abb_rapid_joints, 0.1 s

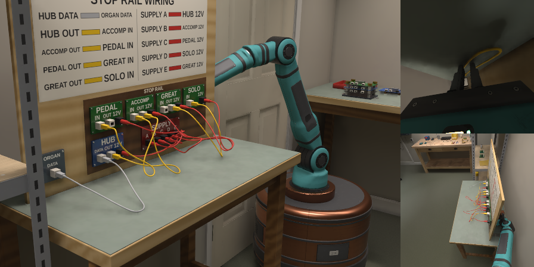R joints 22 20 92 51 36 -71, 945 -247 876, 74 20 -65, -26 97 0, 14. Base. Camera 2196 860 1374, -78 -57 -27, -59 81 1
MoveAbsJ [22.1,20.0,91.5,51.0,36.4,-70.8], vmax, fine, tool0;
g_MoveTo 14.1;
Set_base [0.0,0.0,0.0];

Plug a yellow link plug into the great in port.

MoveAbsJ [22.1,20.0,91.4,50.9,36.5,-70.6], vmax, fine, tool0;
g_MoveTo 0.0;
Set_base [-0.1,-0.1,0.0];
